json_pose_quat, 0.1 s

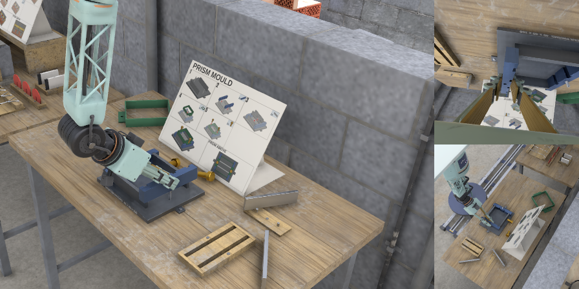R 663 -416 87, 72 -6 -69, 8 100 -1, 24. Base. Camera -119 -1275 912, 64 56 -52, 68 -73 5
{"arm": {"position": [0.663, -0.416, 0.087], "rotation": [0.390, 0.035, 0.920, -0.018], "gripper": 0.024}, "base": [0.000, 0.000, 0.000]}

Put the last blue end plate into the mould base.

{"arm": {"position": [0.662, -0.417, 0.089], "rotation": [0.392, 0.035, 0.919, -0.014], "gripper": 0.000}}
